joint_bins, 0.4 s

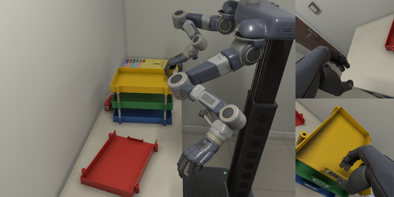R joints 27 85 -110 131 33 -94 108, 369 -76 255, 9 -4 -99, 100 2 9, 24, tips 15 27 124, 23 67 126, 7 66 125, -9 40 65, -22 40 59. L joints 19 61 92 101 -14 -88 -84, 304 599 221, 14 10 -99, -81 -57 -17, 28, tips 15 -25 125, 24 -68 126, 7 -69 125, -10 -41 66, -22 -39 60. Torso joints 753. Base. Camera 383 1202 868, 9 -85 -52, -99 -10 0

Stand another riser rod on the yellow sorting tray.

176 149 138 114 138 179 87 65 128 128 128 128 128 128 128 128 128 128 128 128 128 127 129 128 128 128 128 128 128 128 73 128 128 128 128 128 128 128 128 128 128 128 128 128 128 128 128 128 128 128
